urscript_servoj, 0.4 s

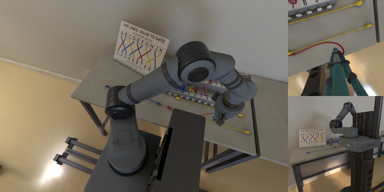R joints 61 98 43 87 -6 46 -111, -300 -332 122, -14 -13 -98, -88 -43 19, 17. Torso joints 833. Base. Camera -38 101 796, 19 -54 -82, -95 -32 0
servoj([1.0582, 1.7041, 0.7568, 1.5128, -0.1011, 0.8018, -1.9339])
rq_move(220)
set_torso([0.833])
set_base([0.000, 0.000, 0.0000])

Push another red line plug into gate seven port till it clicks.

servoj([0.8899, 1.6114, 0.7734, 1.4943, -0.2197, 0.6320, -1.5571])
rq_move(254)
